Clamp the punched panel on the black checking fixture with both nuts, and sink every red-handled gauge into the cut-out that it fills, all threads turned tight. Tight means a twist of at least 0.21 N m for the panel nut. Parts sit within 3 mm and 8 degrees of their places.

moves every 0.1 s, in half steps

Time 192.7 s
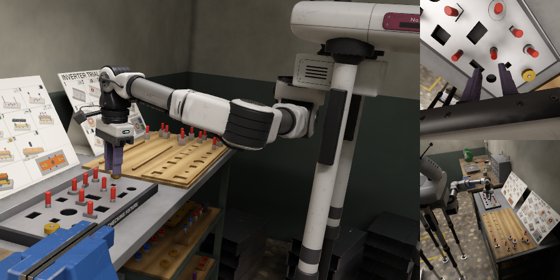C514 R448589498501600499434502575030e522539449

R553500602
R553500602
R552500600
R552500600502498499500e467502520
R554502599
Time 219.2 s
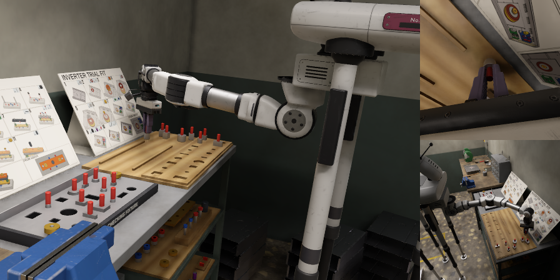C514 R446598647500600500432500574012e483541565

hold
hold
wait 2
R500470500
R500438496
R501420476
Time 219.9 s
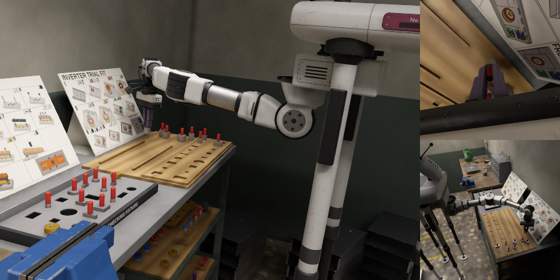C514 R446590646500600500432500574011e483538564

R504426451
R505452421
R507480398
R507496387
R507500387
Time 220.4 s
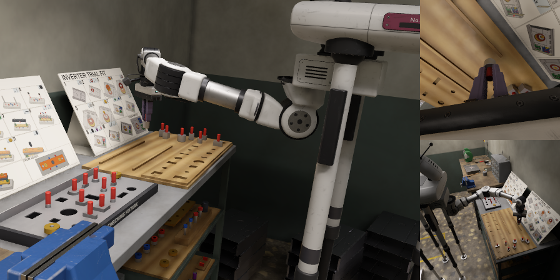C514 R448582623499600500432499574011e477531541

R510502389499502498500e491508385
R510502389e499506389
R507502387e507502392
R507498387
R509500387
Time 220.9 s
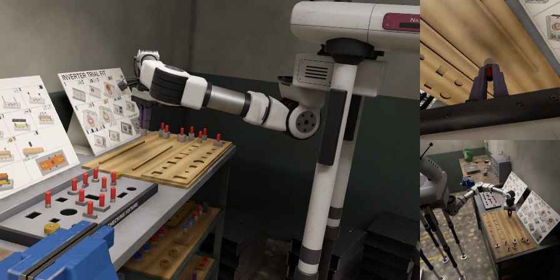C514 R450582597500600500433500574011e478532511

R509500387
R507500387
R507500387
R507500387497500499500
R509500387
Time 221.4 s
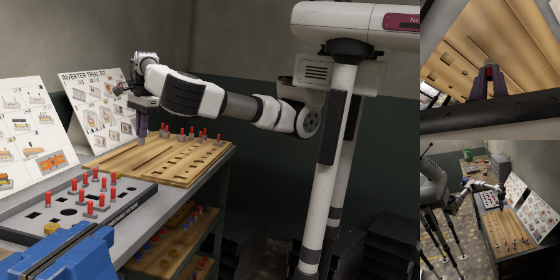C514 R453582567500600500433500574011e488532484

R510500389
R508500389499502498500
R508500389
R508500389
R507500387
